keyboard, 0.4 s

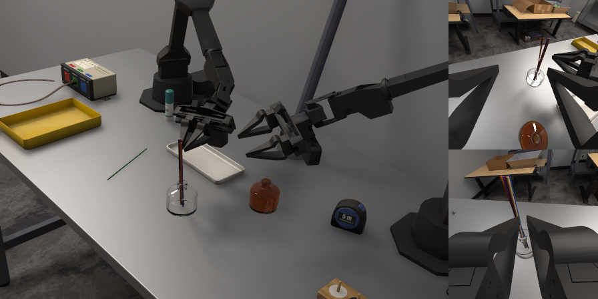R -53 586 1037, -41 38 -83, -87 9 48, 9. L 79 532 964, -89 42 -17, -23 -9 97, 66. Camera 729, 3 49 87, 100 -6 0

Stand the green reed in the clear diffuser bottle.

R> a20 f13 w50 k3 e21 l29 z14
